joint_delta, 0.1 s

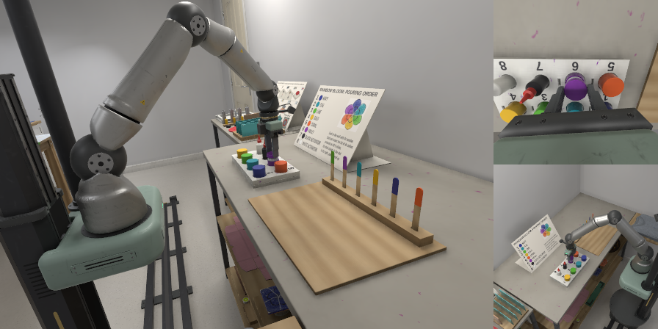R joints -13 39 17 92 -14 51 31, 553 237 76, 0 0 -100, 7 -100 0, 44. Torso joints 493. Base. Camera 208 -686 383, 24 91 -33, 95 -29 -11

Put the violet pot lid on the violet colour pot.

R498504499498499498501486 B500500500
